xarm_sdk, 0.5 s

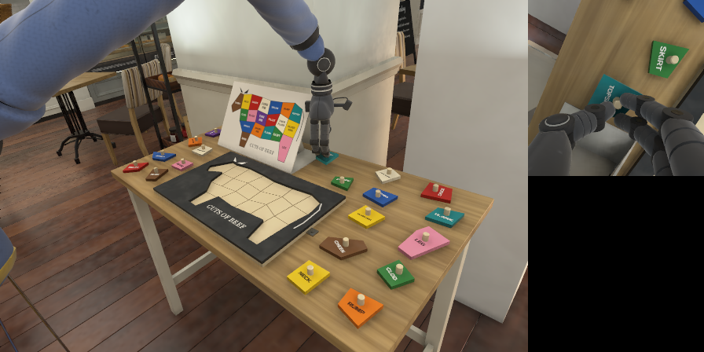R 465 -965 74, 0 -1 -100, -91 42 0, 1, tips 0 -13 177, 15 14 179, -15 8 177. Base. Camera -459 -751 529, 87 -2 -49, -8 -99 -10
arm.set_servo_cartesian([465.4, -965.0, 74.4, 179.9, -0.5, -114.6])
arm.set_gripper_position(8)
arm.move_thumb(0.0, -12.6, 176.9)
arm.move_index(15.2, 14.4, 178.9)
arm.move_middle(-15.2, 8.2, 177.1)
base.move(0.0, 0.0, 0.0)

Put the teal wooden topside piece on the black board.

arm.set_servo_cartesian([430.5, -952.0, 92.7, 179.9, -0.5, -145.9])
arm.set_gripper_position(0)
arm.move_thumb(0.0, -8.3, 175.3)
arm.move_index(15.2, 8.2, 176.9)
arm.move_middle(-15.2, 8.4, 177.1)
